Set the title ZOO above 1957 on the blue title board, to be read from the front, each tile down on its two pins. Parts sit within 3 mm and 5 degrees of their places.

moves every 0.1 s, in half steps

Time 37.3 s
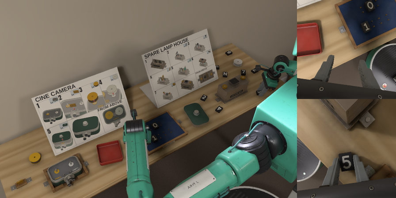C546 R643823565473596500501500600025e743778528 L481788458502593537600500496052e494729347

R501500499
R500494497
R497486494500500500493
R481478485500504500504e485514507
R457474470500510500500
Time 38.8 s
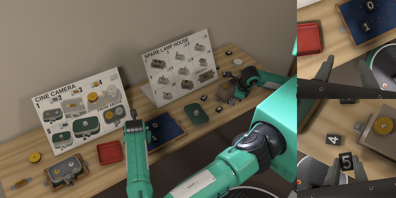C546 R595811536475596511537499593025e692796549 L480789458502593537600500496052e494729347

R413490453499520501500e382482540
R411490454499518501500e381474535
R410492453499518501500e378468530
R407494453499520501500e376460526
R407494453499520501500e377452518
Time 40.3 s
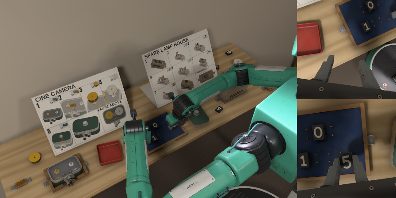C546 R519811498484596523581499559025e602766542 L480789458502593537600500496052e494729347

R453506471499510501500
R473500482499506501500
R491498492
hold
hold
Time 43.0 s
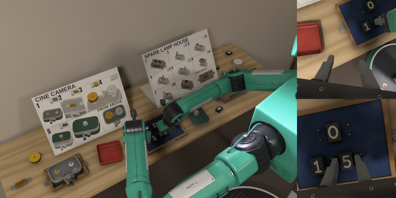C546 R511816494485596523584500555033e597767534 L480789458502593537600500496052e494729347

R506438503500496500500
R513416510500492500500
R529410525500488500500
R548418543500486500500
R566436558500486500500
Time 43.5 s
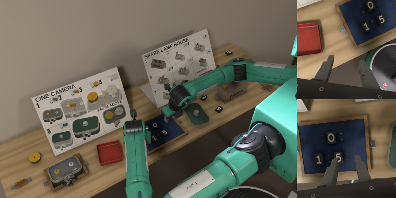C546 R518796501482596522578500563033e600759544 L480789458502593537600500496052e494729347

R577454567500486500500e564472581
R579474570500486500500e574468582
R582486573500486500500e585480576
R585494573500486500500e594492567
R585498573500486500500
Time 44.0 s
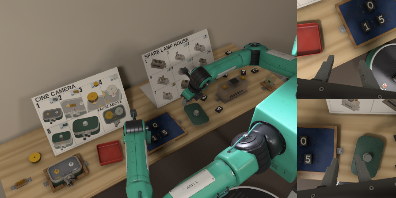C546 R540791521479596520569500573033e622753565 L480788458502593537600500496052e494729347

R587500574501486499500
R587500574501486499500
R585498573500486500500
R585498573500486500500
R584498572500486500500
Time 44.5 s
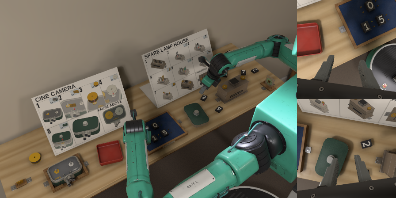C546 R562791542476596517558500581033e653751578 L480788458502593537600500496052e494729347

R585498573500486500500
R584498574500486500500e618494507
R585498573500486500500e619492500
R585500573500486500500e616480494
R585498573500486500500
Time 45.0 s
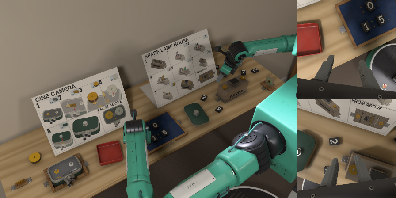C546 R585791562474596514546500589033e686747580 L480788458502593537600500496052e494729347

R584498574501486501500
R585498573501486501500
R585498573500486500500
R585498573500486500500
R585500573500486500500
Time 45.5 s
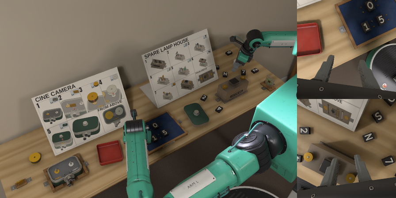C546 R607791583472595510534500594033e714739573 L481788458502593537600500496052e494729347

R585500573503486500500
R582506573503486500500
R581518572500486500500
R572536569500486500500
R561554564501486501500
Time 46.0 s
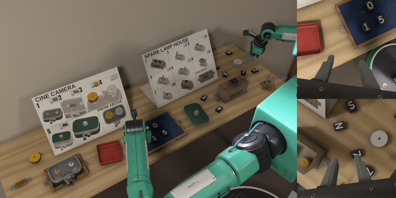C546 R628797603470595506521500598033e730734565 L481788458502593537600500496052e494729347

R541570547501488501500
R522576529501490499500
R505564513501492499500e480516512
R497548506501494501500
R497524500501496501500
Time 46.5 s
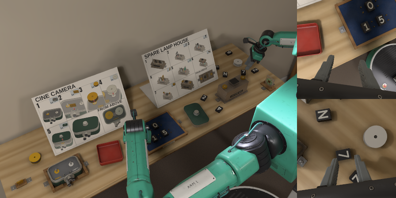C546 R631814609469595504512500599033e729737565 L481788459502593537600500496052e494729347

hold
hold
hold
R498504496500498500521
R497510494
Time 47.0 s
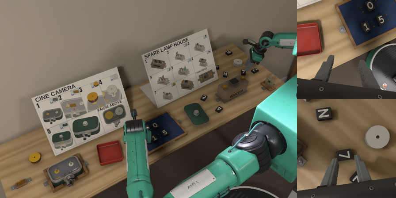C546 R631815608469595503511500599043e728737565 L481788459502593537600500496052e494729347

R494518492500498500500
R493524493500498500500
R493526496500498500500
R491522497
R493516499
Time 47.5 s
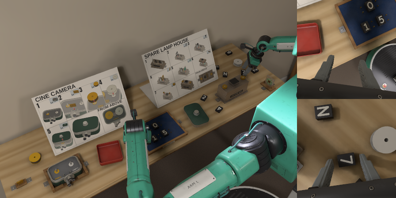C546 R628822607469595503510500600054e726740566 L481788459502593537600500496052e494729347

R497510500
R500504500
hold
hold
R500498497500500500475
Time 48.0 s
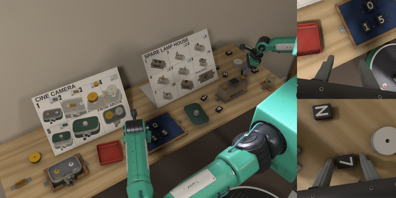C546 R628823608469595503510500600051e725741567 L481788459502593537600500496052e494729347

hold
hold
hold
R501496499
R501480499500498500493
R500458497500498500504
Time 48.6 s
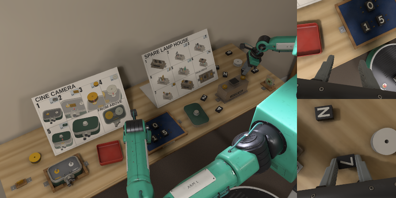C546 R628820607469595503509500600035e725740566 L481788459502593537600500496052e494729347

R494432492500494500500
R487414485500490500500
R474406472500490500500
R459412459500488500500
R444428446499488501500
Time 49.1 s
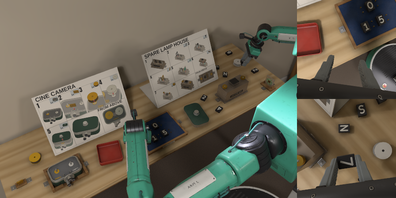C546 R621798600469595501500499600035e726736567 L481788458502593537600500496052e494729347

R435446435499488501500e462504522
R429466430500488500500e453506527
R425480425500488500500
R423492424500488500500
R423498424497488500500
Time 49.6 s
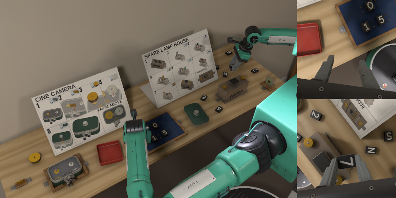C546 R601791581470595497489500599035e713739573 L481788459502593537600500496052e494729347

R423498424499488501500
R425498423500488500500
R425498423500490500500e414516523
R423500424500490500500
R423498424499488501500
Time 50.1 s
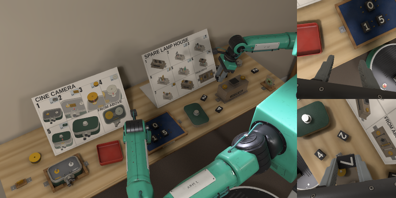C546 R580791560470595493478500598035e691745580 L481788458502593537600500496052e494729347

R425498425499488501500
R425500423500488500500
R425500423500488500500
R425498425500488503500
R425496425500488503500
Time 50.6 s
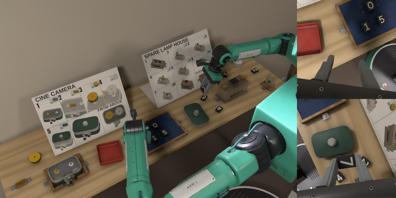C546 R561791541471595490468500595035e664750580 L480789458502593537600500496052e494729347

R426498424500488500500
R426500424500488500500
R426500424499490501500
R426500424499490501500
R426506427501488501500
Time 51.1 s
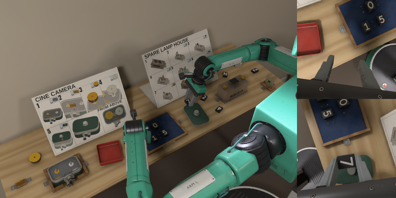C546 R538792518473595486457501590035e636752573 L480789458502593537600500496052e494729347

R428516428501488501500
R433530431500488503500
R441546438499488501500
R455560454499490501500
R472570468501492501500
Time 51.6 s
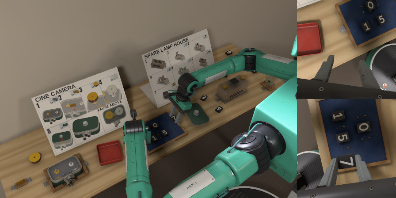C546 R521804501474595484447500585035e616757560 L480789458502593537600500496052e494729347

R487562485501494501500
R496546493499494501500
R501524499
hold
hold
hold
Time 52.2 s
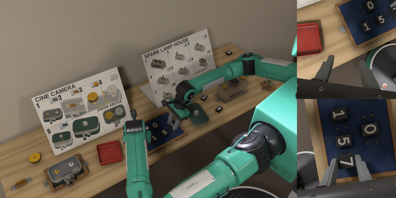C546 R520812500474595483445500583035e615762557 L480789458502593537600500496052e494729347

hold
R504498501
hold
R504498501
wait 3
R501500499
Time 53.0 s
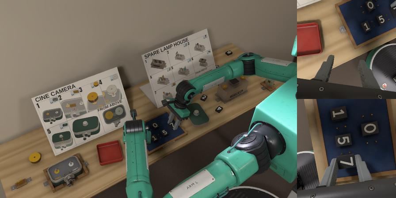C546 R520813500474595483445500583035e616762557 L480789458502593537600500496052e494729347

R498502496
R494502494
R494502494
R496504493
R496506493
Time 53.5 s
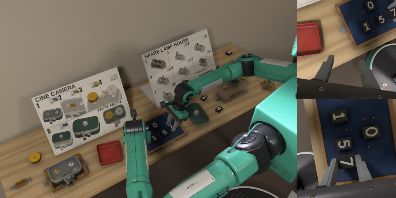C546 R518814498474595483445500583035e614762555 L480789458502593537600500496052e494729347

R497506494
R498506496
R500508497
R501508499
R503508500
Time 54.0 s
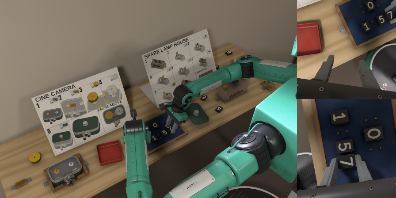C546 R517817498474595483445500583035e613764554 L480789458502593537600500496052e494729347

R503506500
R501506501
R503508500
R503506500
R503502500
hold
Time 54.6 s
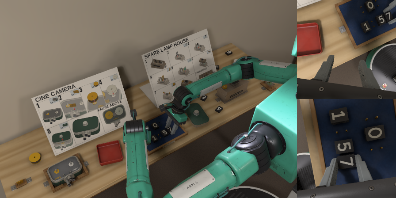C546 R517819498474595483445500583036e613765554 L480788458502593537600500496052e494729347

hold
R503500500501500499516
R503496500
R503484500500500500500
R503464500499502501500
R507436504500508500500
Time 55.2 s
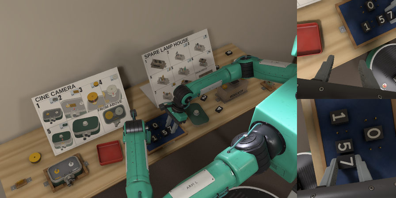C546 R517815498474595483445500584035e613763554 L480789458502593537600500496052e494729347

R514416511500514500500
R532412525500520500500
R550418540500526500500
R568438554500526500500
R581456563500526500500
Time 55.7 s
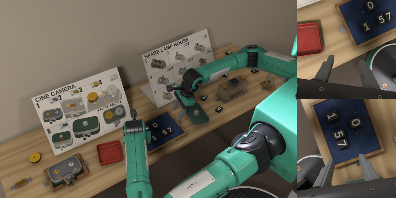C546 R528794506471595489463500593052e621754564 L480789458502593537600500496052e494729347

R586474566500526500500
R589488569499526499500
R591496570499526499500
R591498570501526499500
R591500570501526499500
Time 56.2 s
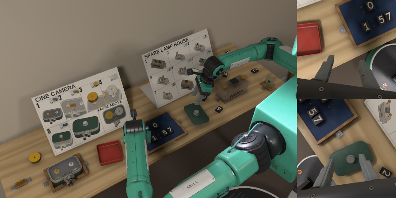C546 R551791526469595496487500599052e647753576 L480788458502593537600500496052e494729347

R591500570499526499500
R589500569499526499500
R591500570501526499500e605480512
R589498569501526499500
R589498569500526500500
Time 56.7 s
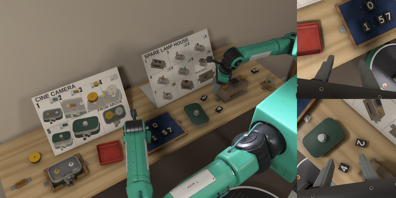C546 R575791545469595504512500599052e677749580 L480788458502593537600500496052e494729347

R592500569500526500500
R591498570500526500500
R591498570501526499500
R591498570501526499500
R589498569500524500500
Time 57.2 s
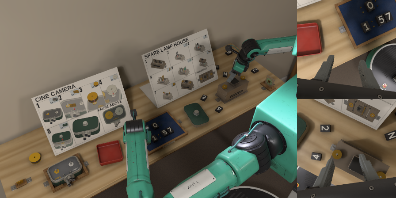C546 R599791565471595511537500593052e707743575 L481788458502593537600500496052e494729347

R592500569500526500500
R592500569500526500500
R589498569501526499500
R589498569501526499500
R589502569500526500500
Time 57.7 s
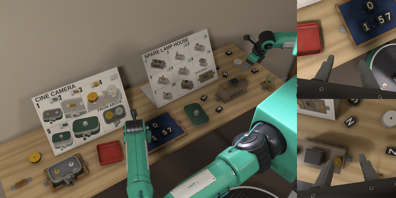C546 R623791584475595518558500581052e730734565 L481788458502593537600500496052e494729347

R589510569500526500500
R585520567500526500500
R577538567501526499500
R567554563501526499500
R548566551500524500500
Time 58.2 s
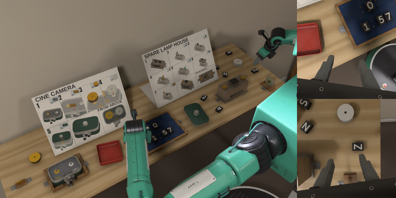C546 R644800603481595523576500564052e740728557 L481788458502593537600500496052e494729347

R529572536500520500500
R512564522503516500500
R503546511503512500500
R502522504
R500506497500502500500
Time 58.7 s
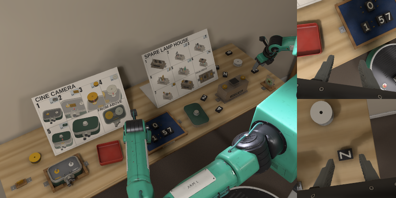C546 R648815610484595526584500554052e738732559 L481788459502593537600500496052e494729347

R500498497
hold
hold
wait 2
R499496499
hold
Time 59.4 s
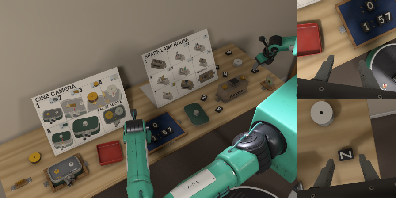C546 R647814609484595526585500553052e738732559 L481788459502593537600500496052e494729347

hold
hold
R500504500
R500512500500498500500
R497518503e493502507
R496522504503498500500
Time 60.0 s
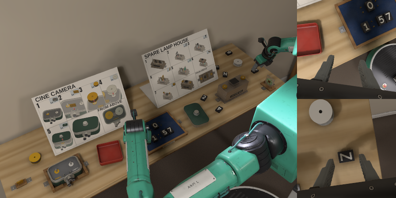C546 R647817610484595526584500554052e737732560 L481788459502593537600500496052e494729347

R494524506
R497526503
R499518504
R499510501
R499504499
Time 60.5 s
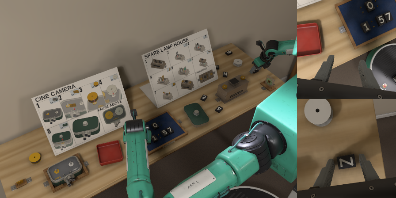C546 R646823611483595526584499555052e734735561 L481788459502593537600500496052e494729347

hold
R501498499
hold
R501498499500500500477
hold
hold
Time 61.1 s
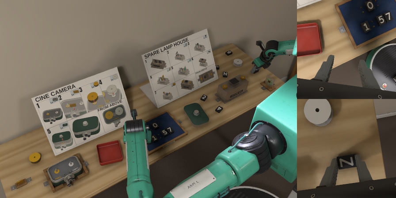C546 R646823611484595526584499555035e734735561 L481788459502593537600500496052e494729347

hold
R501494499
R500478497500496500500
R497456497500494500504
R491430492499488501500
R483412486499482501500
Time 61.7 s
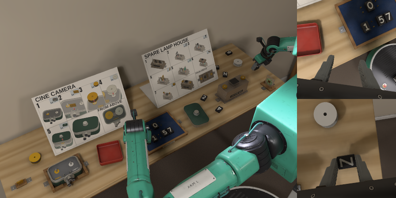C546 R645814611482595525581500559035e736732560 L481788459502593537600500496052e494729347

R467406477500478500500
R451412464500476500500
R434428451500476500500
R421448444500476500500
R411466440500476500500e447518538
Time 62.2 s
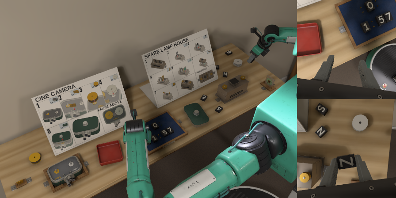C546 R630793600477595521566499575035e733732563 L481788458502593537600500496052e494729347

R409482436497478500500e436524541
R408492434499478501500e432530540
R409500433500476500500
R408498434500476500500
R408500434499476501500
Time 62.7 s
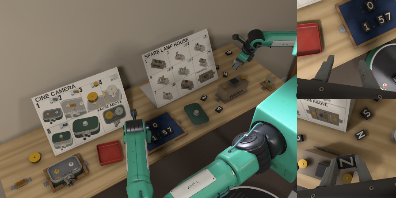C546 R605791582473595515547499588035e713740573 L481788459502593537600500496052e494729347

R408500434499476501500
R409500433500476500500
R409498433500476500500e400520524
R409498433499476501500e397514518
R408498434499476501500
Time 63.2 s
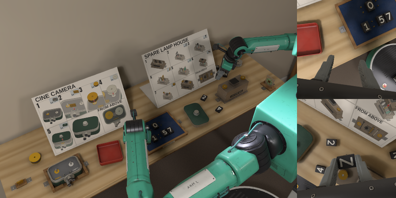C546 R580791564471595508526500597035e687746580 L480788458502593537600500496052e494729347

R408498434500478503500
R411498434501478501500
R412498433500476500500
R411498434499476501500
R411498434499476501500
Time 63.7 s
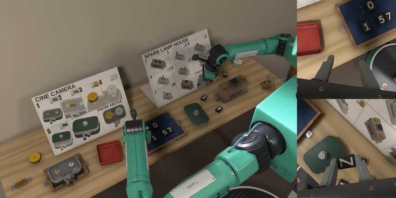C546 R554791546469595501504500600035e658751579 L480789458502593537600500496052e494729347

R411498434501476501500
R411498434501476501500
R411498434499478501500
R412498436499478501500
R412498436500476503500
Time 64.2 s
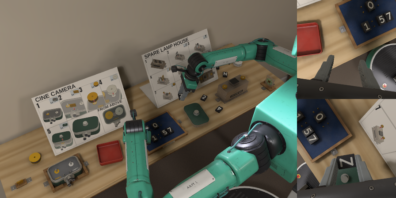C546 R529791527470595494481501598035e630751570 L480789458502593537600500496052e494729347

R412500436500476503500
R412506436501476501500
R414514437501476501500
R419530440499478501500
R427548447499478501500
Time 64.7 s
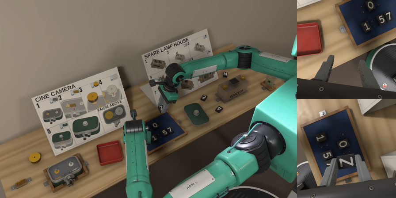C546 R507794511472595488461500592035e606750554 L480789458502593537600500496052e494729347

R447564460500478503500
R467572474500482503500
R484564488500486503500
R496548496501490501500
R503526500500494500500
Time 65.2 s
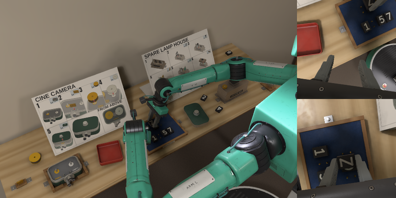C546 R495812502474595483445500584035e598757543 L480788458502593537600500496052e494729347

hold
hold
R503498500
hold
R499500499
R496502496
